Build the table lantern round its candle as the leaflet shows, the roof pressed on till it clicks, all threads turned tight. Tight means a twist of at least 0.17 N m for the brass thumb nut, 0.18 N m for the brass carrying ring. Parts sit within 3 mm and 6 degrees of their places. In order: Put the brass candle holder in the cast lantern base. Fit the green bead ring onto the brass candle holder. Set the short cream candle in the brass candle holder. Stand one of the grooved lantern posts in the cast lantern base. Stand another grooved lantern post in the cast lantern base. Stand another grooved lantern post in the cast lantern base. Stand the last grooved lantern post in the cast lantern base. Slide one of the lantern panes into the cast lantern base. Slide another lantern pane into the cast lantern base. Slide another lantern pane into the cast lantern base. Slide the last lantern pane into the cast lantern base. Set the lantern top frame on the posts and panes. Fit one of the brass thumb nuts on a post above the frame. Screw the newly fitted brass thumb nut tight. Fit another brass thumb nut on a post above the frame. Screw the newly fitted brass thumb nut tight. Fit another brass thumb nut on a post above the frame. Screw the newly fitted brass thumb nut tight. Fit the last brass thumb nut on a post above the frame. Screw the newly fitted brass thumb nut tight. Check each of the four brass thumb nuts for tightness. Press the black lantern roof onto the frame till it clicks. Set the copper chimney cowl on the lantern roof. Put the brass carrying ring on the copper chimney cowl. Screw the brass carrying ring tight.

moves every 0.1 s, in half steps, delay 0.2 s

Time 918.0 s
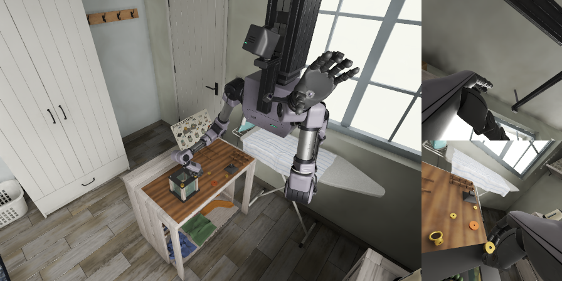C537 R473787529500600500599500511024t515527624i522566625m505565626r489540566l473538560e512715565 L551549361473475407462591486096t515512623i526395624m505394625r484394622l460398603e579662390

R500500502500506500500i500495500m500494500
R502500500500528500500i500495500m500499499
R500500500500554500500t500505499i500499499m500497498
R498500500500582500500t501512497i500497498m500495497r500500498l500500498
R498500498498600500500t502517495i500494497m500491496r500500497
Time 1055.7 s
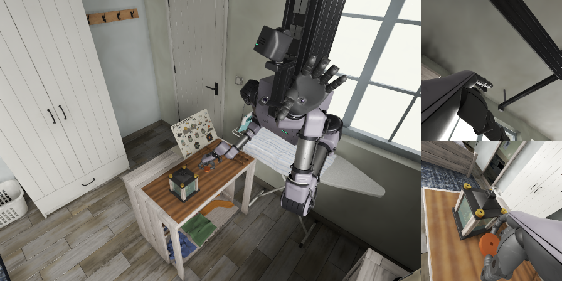C537 R491786542501600500400501507025t515519609i523574610m505545563r488542556l472540551e582705577 L541549354457475413460592493096t515512623i526395624m505394625r484394622l460398603e574662378

R422462475500450502500
R422462475500452500500
R420462475500452500500
R422464475500452500500
R422466475500450500500
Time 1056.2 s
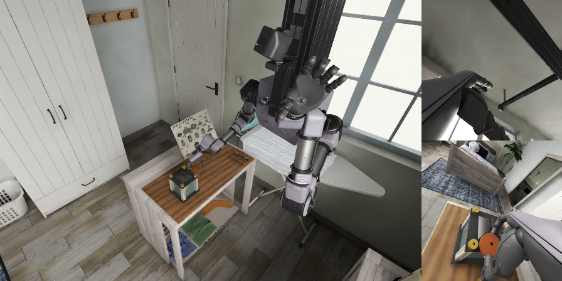C537 R470776535500600500407500463025t515519609i523574610m505545563r488542556l472540551e560704587 L541549354457475413460591493096t515512623i526395624m505394625r484394622l460398603e573662378

R428480477498452498500
R436498479498458498500
R460514487498474500500
R484522494500490500500
R500518500
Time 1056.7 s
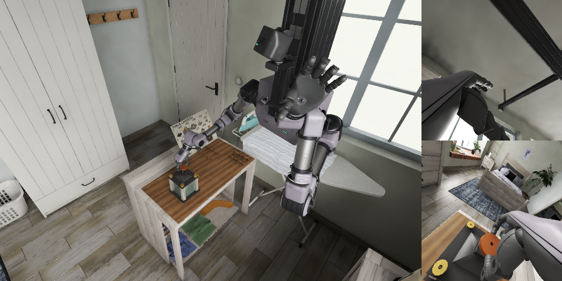C537 R451771529501600500430500429025t515519609i523574610m505545563r488542556l472540551e536702588 L541549354457475413460591493096t515512623i526395624m505394625r484394622l460398603e573662379

hold
hold
hold
hold
R502504500500500502500
R502508500
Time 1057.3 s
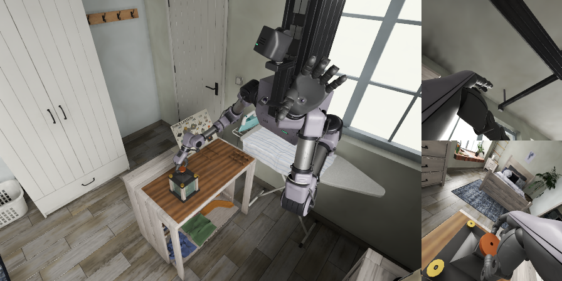C537 R451774529501600500431500427025t515519609i523574610m505545563r488542556l472540551e535703585 L541549354457475413460592493096t515512623i526395624m505394625r484394622l460398603e574662378

R502510500498500502500
R500510498
R500510500
R500508500
hold
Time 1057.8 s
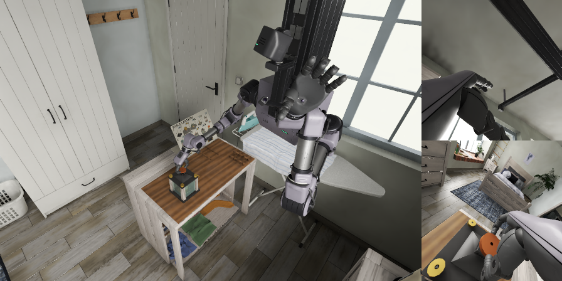C537 R451776529499600499431499427025t515519609i523574610m505545563r488542556l472540551e536704584 L541549354457475413460592493096t515512623i526395624m505394625r484394622l460398603e574662378

hold
hold
R500504500
R500510500
R500514498502500502500
R500512498
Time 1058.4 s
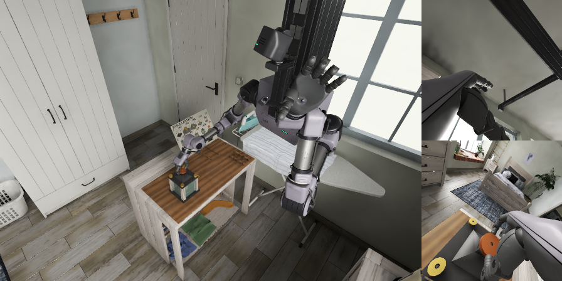C537 R451778529499600499431499427025t515519609i523574610m505545563r488542556l472540551e536705583 L541549354457475413460592493096t515512623i526395624m505394625r484394622l460398603e574662378

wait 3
R500502500t501504499i499496499
Rt501500500i500499500
Rt500499500i500501500
hold
Rt500499500i500501500
Ri500501500
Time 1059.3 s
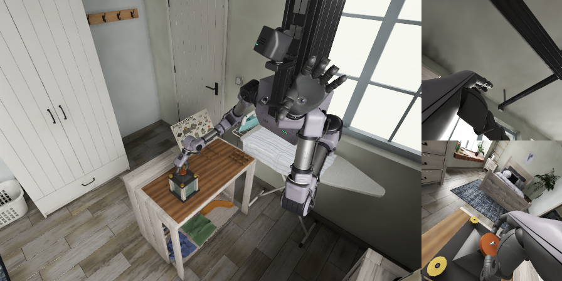C537 R451780528498600500431499427027t515518608i523575610m505545563r488542556l472540551e537706581 L541549354457475413460591493096t515512623i526395624m505394625r484394622l460398603e574662378

Rt500495503i501505503m500500501
Rt500492508i501509509m500499505r500498505l500499504
Rt500493507i500508508m500498507r500497506
Ri500503504m500498508r500498507l500499505
Rm500500506r500500505l500499504
Rm500501504r500500504l500499504
hold
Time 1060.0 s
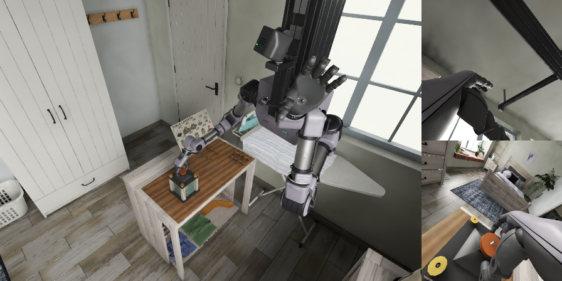C537 R451780529498600500431499427039t515510616i524585618m505543569r489540562l473539556e537707581 L541549354457475413460592493096t515512623i526395624m505394625r484394622l460398603e574662378

Rm500500502
Rm500500501
hold
R500494500
R500488500
R498478500
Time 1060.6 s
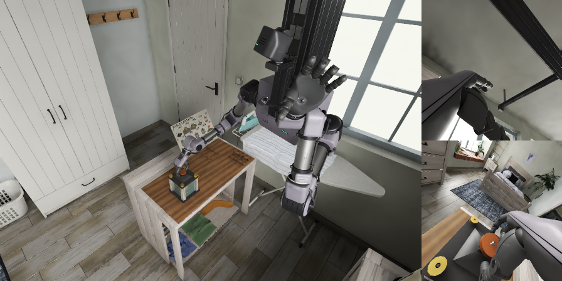C537 R451780528498600500431499427039t515509616i524584618m505543574r489540566l473538559e537707581 L541549354457475413460591493096t515512623i526395624m505394625r484394622l460398603e574662378

R498464500
R500462500
R502472502
R500484500
hold
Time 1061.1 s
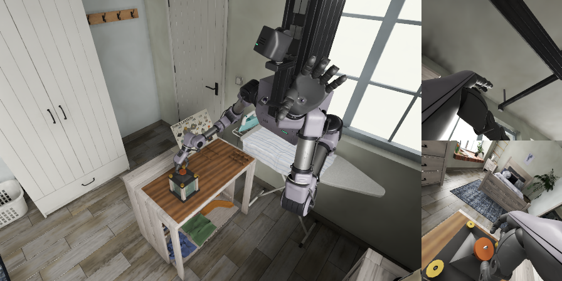C537 R451773529498600500431499427039t515509616i524584618m505543574r489540566l473538559e536703585 L541549354457475413460591493096t515512623i526395624m505394625r484394622l460398603e574662378

R500498500
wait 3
Rt500498503i500503503
Rt500492507i501510507
Rt500484507i501513507
Rt500483504i501514504
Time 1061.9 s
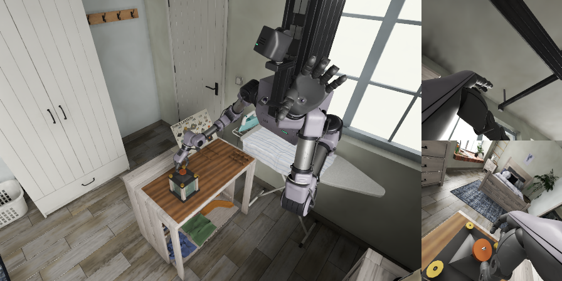C537 R451771529498600500431499427041t515508618i524586620m505543574r489540566l473538559e535702587 L541549354457475413460592493096t515512623i526395624m505394625r484394622l460398603e574662378

Rt501487501
Ri501507499
hold
Rt500499500
hold
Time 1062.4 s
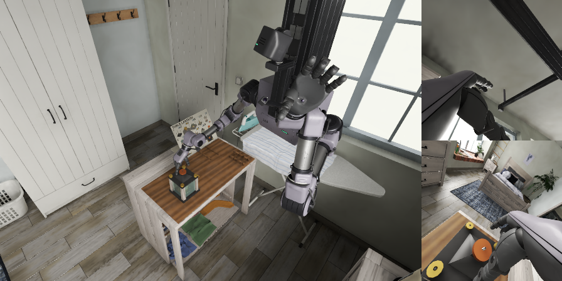C537 R451771529498600500431499427070t515488623i526604625m505543574r489540566l473538559e535702587 L541549354457475413460591493096t515512623i526395624m505394625r484394622l460398603e574662378

R500496500t499506501i499493501
R500488500t500511501i499490501
R500480500t500513501i499488501
R500478500t500511500i499489500
R500480500t500506499i499489500
R500488500t500503498i499489500
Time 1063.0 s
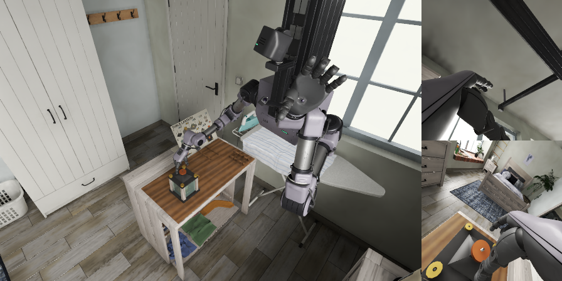C537 R451769528498600500431499427057t515497625i525595626m505543574r489540566l473538559e535701588 L541549354457475413460591493096t515512623i526395624m505394625r484394622l460398603e574662378

Rt500505500i499489500
Rt500509500i499489500
Rt500511500i499490500
Rt500511500i500495500
Rt500510500i500497500
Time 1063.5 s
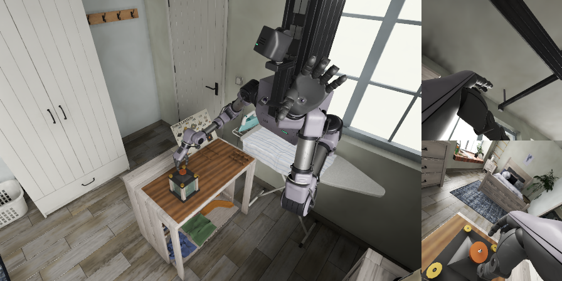C537 R451766529498600500431499427038t515508624i523578626m505543574r489540566l473538559e534699590 L541549354457475413460592493096t515512623i526395624m505394625r484394622l460398603e574662378

Rt500497500i500498500
Rt500501500i500493499m500500499r500501499l500500499 B498497503
Ri500499500m500500501r500500501l500499500 B492491511
Rt500505500i500501500m500500501r500500501 B485483522
Rt499501500i500502500r500500501l500500501 B477474532
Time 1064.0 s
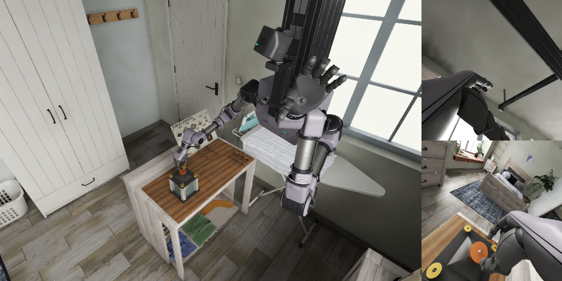C537 R451766528498600500432499427026t515515624i523570625m505544574r489540565l473538559e534699590 L541549354457475413460591493096t515512623i526395624m505394625r484394622l460398603e574662379

Rt500505499i500496499m500500499r500500499l500501500 B471466541
Rt500502500i500501500m500500499r500501500 B465460549
Rt500503500i500499500 B461455556
Ri500503501r500500501 B458451560
B458449562
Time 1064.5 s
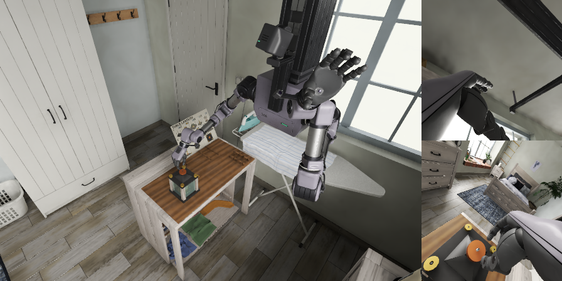C537 R449766529498600500441499419020t515521624i522568625m505543574r489540566l473538559e524699601 L560549368468475409461592488096t515512623i526395624m505394625r484394622l460398603e590662396

B458449562
B458450561
B459452559
B463456553
B469463545
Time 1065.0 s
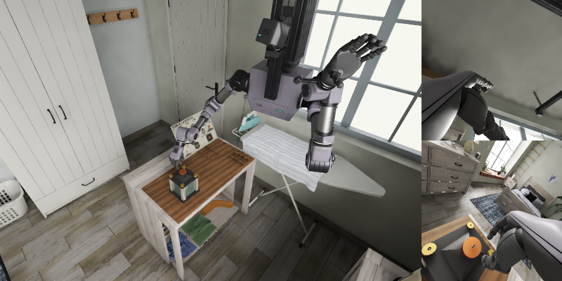C537 R446766531498600500461499408020t515522624i523571626m505543574r489540567l473538559e502699617 L591549398490475404465592480096t515512623i526395624m505394625r484394622l460398603e613662432

B475471536
B481479527
B489487517
hold
hold
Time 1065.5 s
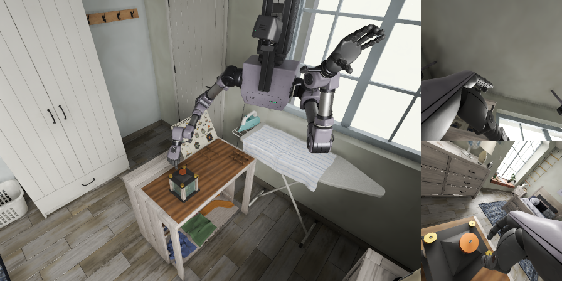C537 R443766531499600499476499403020t515522624i523571626m505543574r489540567l473538559e485699625 L607549423505475403469592475096t515512623i526395624m505394625r484394622l460398603e623662460

hold
hold
hold
hold
R500490500
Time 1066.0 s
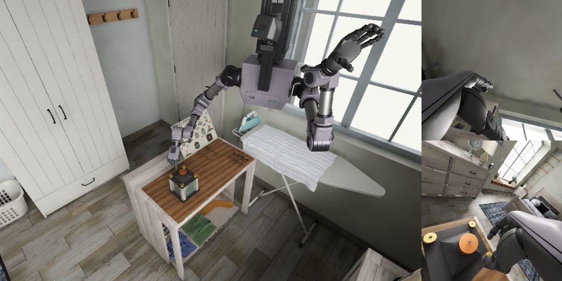C537 R443766531499600499477499403020t515522624i523571626m505543574r489540567l473538559e484699625 L608549424506475403469591474096t515512623i526395624m505394625r484394622l460398603e624662462

R502478502500496502500
R512466512500482508500
R528470525500468512500
R543504539496450518500
R553542547494436524500
R559566553490430526500
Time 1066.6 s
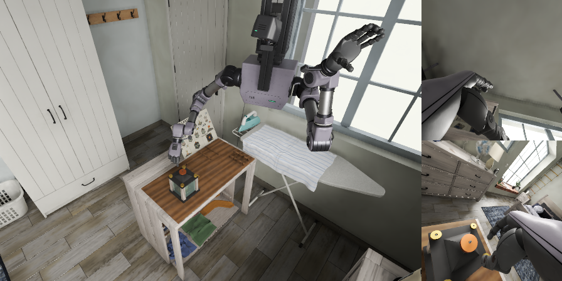C537 R445761533493600499489498401020t515522624i523571626m505543574r489540567l473538559e480692631 L608549425506475403469592474096t515512623i526395624m505394625r484394622l460398603e624662462

R557570551488432524500
R551570553486434520500
R547566549484440516500
R541572545484444514500
R541580541484446512500
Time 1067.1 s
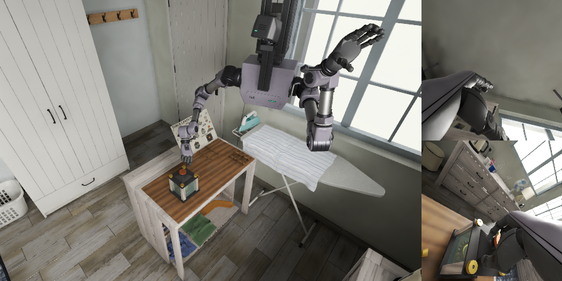C537 R459775546477595481548494412020t515522624i523571626m505543574r489540567l473538559e484689639 L608549425506475403469592474096t515512623i526395624m505394625r484394622l460398603e624662462

R537590535484452508500
R529600529484460506500
R522604522488470502500
R512592510494482500500
R506574502
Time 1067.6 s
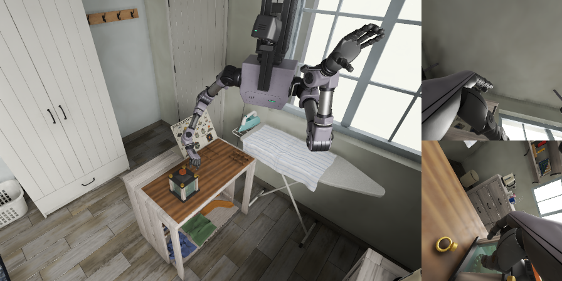C537 R469798556480588457582491444020t515522624i523571626m505543574r489540567l473538559e490698633 L608549425506475403469591474096t515512623i526395624m505394625r484394622l460398603e624662462

R504550500
R502530502
hold
hold
hold
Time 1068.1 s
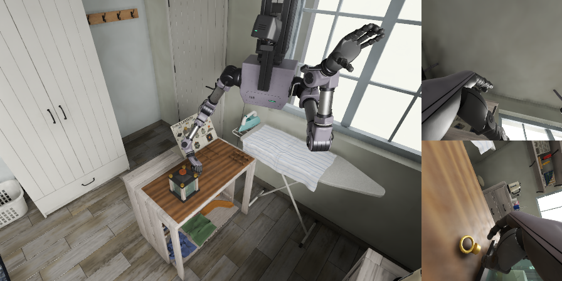C537 R471815557484586452586489451020t515522624i523571626m505543574r489540567l473538559e494709617 L608549425506475403469591474096t515512623i526395624m505394625r484394622l460398603e624662462

R498508500
R498516500500498500500
R500526498
R500532498
R500528498
